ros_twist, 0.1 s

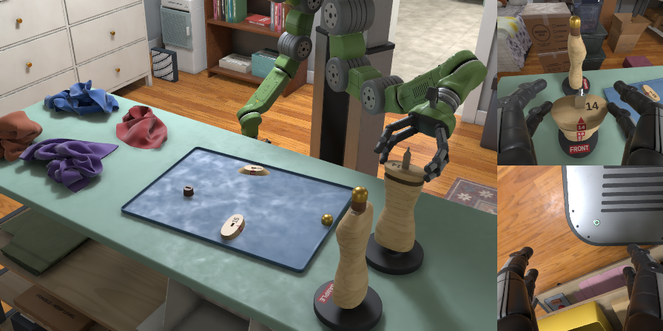R 179 -182 447, 0 0 -100, 0 100 0, 126, tips 18 -74 147, 18 74 147, -18 74 147, -18 -74 147. L 342 722 1028, 83 26 -50, 30 -95 0, 93, tips 18 55 147, 18 -55 147, -18 -49 147, -18 49 147. Base. Camera 1110 1413 1627, -43 -74 -52, -86 51 -1

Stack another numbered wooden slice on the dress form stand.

right_twist: {linear: {x: 0.000, y: 0.000, z: 0.000}, angular: {x: 0.00, y: 0.00, z: 0.00}}
right_gripper: {position: 0.126}
right_thumb: {thumb_x: 0.000, thumb_y: 0.000, thumb_z: 0.000}
right_index: {index_x: 0.000, index_y: 0.000, index_z: 0.000}
right_middle: {middle_x: 0.000, middle_y: 0.000, middle_z: 0.000}
right_ring: {ring_x: 0.000, ring_y: 0.000, ring_z: 0.000}
left_twist: {linear: {x: -0.004, y: 0.000, z: -0.026}, angular: {x: 0.00, y: 0.00, z: 0.00}}
left_gripper: {position: 0.093}
left_thumb: {thumb_x: 0.000, thumb_y: 0.000, thumb_z: 0.000}
left_index: {index_x: 0.000, index_y: 0.000, index_z: 0.000}
left_middle: {middle_x: 0.000, middle_y: 0.000, middle_z: 0.000}
left_ring: {ring_x: 0.000, ring_y: 0.000, ring_z: 0.000}
cmd_vel: {linear: {x: 0.000, y: 0.000}, angular: {z: 0.00}}
